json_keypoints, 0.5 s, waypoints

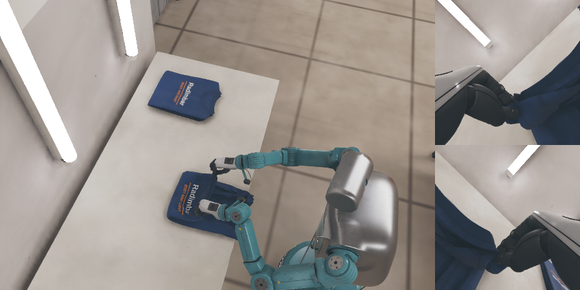R 673 -102 131, 38 2 -93, 93 5 38, 0, tips 14 36 124, 22 48 125, 6 50 126. L 678 107 131, 37 -2 -93, -93 5 -37, 0, tips 15 -36 125, 22 -49 125, 3 -46 124. Base. Camera 473 818 1726, 12 -55 -83, -96 -27 4
{"right": {"points": [627.5, -104.1, 242.0, 663.5, -102.1, 127.1, 682.0, -101.2, 134.6], "thumb": [13.9, 35.7, 124.3], "index": [21.7, 48.5, 125.1], "middle": [5.6, 50.2, 125.6]}, "left": {"points": [633.4, 109.3, 242.7, 668.6, 107.7, 127.5, 687.2, 106.6, 134.9], "thumb": [14.6, -35.8, 124.7], "index": [21.8, -49.0, 125.3], "middle": [3.2, -46.1, 124.4]}, "base": [0.0, 0.0, 0.000]}

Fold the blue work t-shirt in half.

{"right": {"points": [628.9, -104.1, 241.3, 664.6, -102.1, 126.3, 683.1, -101.2, 133.9], "thumb": [20.1, 73.7, 103.9], "index": [17.9, 22.5, 110.7], "middle": [4.9, 37.0, 117.4]}, "left": {"points": [634.3, 109.5, 242.0, 669.2, 107.9, 126.8, 687.7, 106.8, 134.1], "thumb": [20.4, -75.5, 104.5], "index": [17.8, -23.1, 110.6], "middle": [5.8, -35.4, 117.7]}, "base": [1.8, -0.1, 0.000]}
